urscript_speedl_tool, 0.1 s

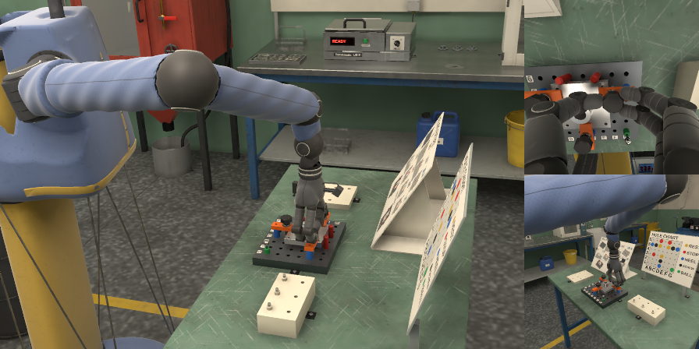R 83 869 1486, 1 100 0, -42 0 -91, 22, tips 0 -23 158, 15 21 160, -15 21 160. Base. Camera 945, -3 42 91, 100 6 0

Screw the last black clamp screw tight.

speedl(in_tool([0.001, 0.003, 0.000, 0.01, 0.03, 1.82]), a=5)
rq_move(243)
set_thumb([0.000, 0.000, 0.000])
set_index([0.000, 0.000, 0.000])
set_middle([0.000, 0.000, 0.000])
set_base([0.000, 0.000, 0.00])
